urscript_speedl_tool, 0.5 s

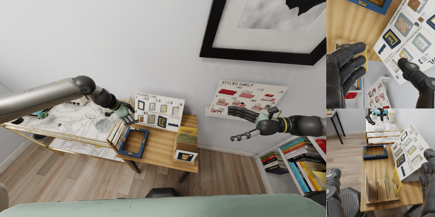R 315 414 276, -90 34 28, 27 -7 96, 126, tips 0 -75 145, 23 74 147, 0 74 147, -23 74 147. L -181 533 404, 36 90 23, -17 -18 97, 51, tips 0 37 145, 23 -31 147, 0 -31 147, -23 -31 147. Base. Camera 843, 0 75 66, 100 0 0

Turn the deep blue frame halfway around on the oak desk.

speedl(in_tool([0.000, 0.000, 0.000, 0.00, 0.00, 0.00]), a=5) # right
rq_move(0) # right
set_thumb([0.000, 0.000, 0.000]) # right
set_index([0.000, 0.000, 0.000]) # right
set_middle([0.000, 0.000, 0.000]) # right
set_ring([0.000, 0.000, 0.000]) # right
speedl(in_tool([0.057, 0.047, 0.102, -0.08, 0.10, -1.69]), a=5) # left
rq_move(165) # left
set_thumb([0.000, -0.006, -0.002]) # left
set_index([0.000, 0.002, 0.000]) # left
set_middle([0.000, 0.002, 0.000]) # left
set_ring([0.000, 0.002, 0.000]) # left
set_base([0.000, 0.000, 0.000])
